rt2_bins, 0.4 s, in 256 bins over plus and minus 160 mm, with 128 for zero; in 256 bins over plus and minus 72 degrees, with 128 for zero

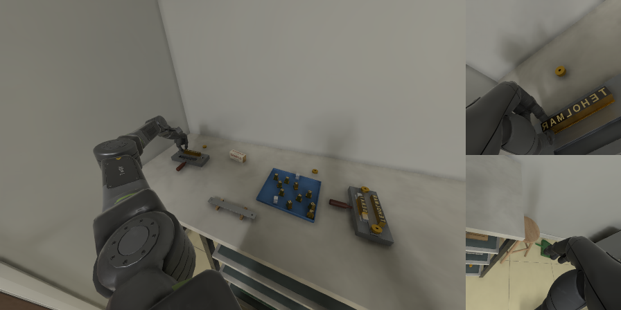R 319 -387 242, 0 0 -100, 100 0 0, 96, tips 15 -12 123, 21 106 124, 4 106 125, -13 107 122, -28 104 102. L 250 860 44, 1 -1 -100, -82 -57 0, 3, tips 15 -34 124, 16 -60 125, 7 -45 63, -10 -43 56, -22 -41 51. Base. Head 56 32. Camera 81 75 504, 44 70 -57, 82 -57 -6

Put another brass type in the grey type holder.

0 128 128 128 128 128 128 0 128 128 128 128 128 128 128 128 128 128 128 128 128 128 128 128 128 128 128 128 128 235 128 131 129 128 125 128 128 128 128 128 128 128 128 128 128 128 128 128 128 128
